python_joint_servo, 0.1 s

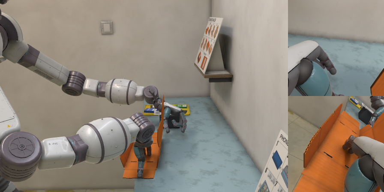R joints 51 41 -42 93 75 -63 -49, 671 -179 758, 4 0 -100, 27 96 1, 119, tips 21 -44 130, 30 159 130, 6 160 132. L joints 66 29 -48 62 91 -41 6, 881 108 808, -11 -70 -71, -99 15 0, 35, tips 22 -20 153, 22 -96 154, 8 -55 93. Torso joints 495. Base. Camera 504 -1457 1388, 14 96 -24, 99 -15 -3
right.servo_j([0.894, 0.721, -0.737, 1.618, 1.314, -1.099, -0.849])
right.gripper.move(0.119)
right.move_thumb(0.021, -0.044, 0.130)
right.move_index(0.030, 0.159, 0.130)
right.move_middle(0.006, 0.160, 0.132)
left.servo_j([1.150, 0.510, -0.838, 1.086, 1.583, -0.718, 0.111])
left.gripper.move(0.035)
left.move_thumb(0.022, -0.020, 0.153)
left.move_index(0.022, -0.096, 0.154)
left.move_middle(0.008, -0.055, 0.093)
torso.move(0.495)
base.move(0.000, 0.000, 0.000)

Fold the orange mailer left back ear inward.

right.servo_j([0.915, 0.712, -0.769, 1.600, 1.280, -1.139, -0.837])
right.move_thumb(0.021, -0.042, 0.131)
right.move_index(0.030, 0.160, 0.130)
right.move_middle(0.010, 0.144, 0.140)
left.servo_j([1.128, 0.523, -0.847, 1.147, 1.551, -0.690, 0.167])
left.move_index(0.022, -0.097, 0.154)
left.move_middle(0.008, -0.054, 0.093)
torso.move(0.494)
